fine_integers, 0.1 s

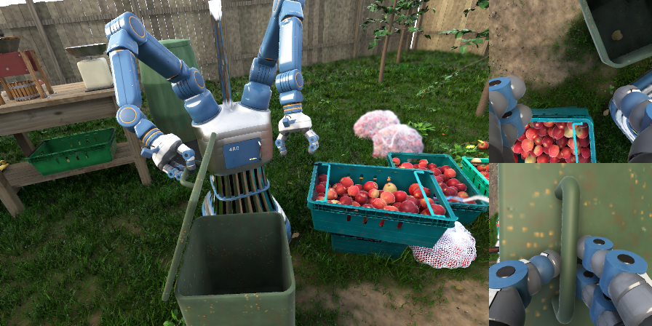R 544 -267 819, 57 54 -62, -21 -63 -75, 6, tips 0 -18 115, 16 12 120, -15 8 119. L 512 106 783, 37 -5 -93, -62 -76 -20, 76, tips 0 50 116, 15 -48 118, -16 -49 118. Camera 1211 -261 1176, -85 22 -49, 30 95 -10
54363,-26690,81887,-22385,5698,-6025,574,0,-1801,11529,1576,1250,11994,-1546,816,11851,51198,10620,78321,-28177,10528,-5650,7630,0,5022,11612,1539,-4848,11788,-1551,-4886,11770

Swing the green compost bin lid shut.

55894,-21904,80370,-23183,5606,-6097,0,0,-786,10994,1541,76,11373,-1528,140,11440,51193,10626,78331,-28190,10551,-5652,7640,0,5048,11612,1539,-4883,11789,-1551,-4921,11770
